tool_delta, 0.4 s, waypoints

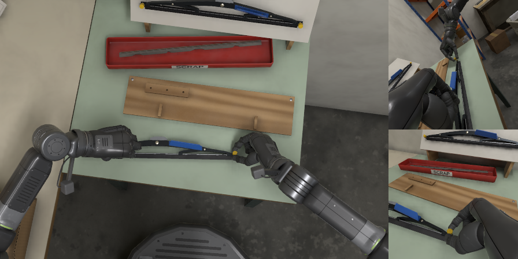R 116 1241 239, -58 81 -2, 2 3 100, 1, tips 16 35 124, 16 56 125, 6 45 63, -10 43 56, -22 42 51. L -154 1204 227, 29 96 3, -95 29 -10, 0, tips 21 -44 80, 17 -48 125, 6 -43 74, -10 -41 66, -23 -38 60. Base. Camera 1272, 0 97 24, 100 0 0

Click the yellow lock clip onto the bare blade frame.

R495500508500500500499t502515495i502487495m500499500r500499500l500499500 L500500500t500499500i500500500m500500500r500500500l500500501 B500500500
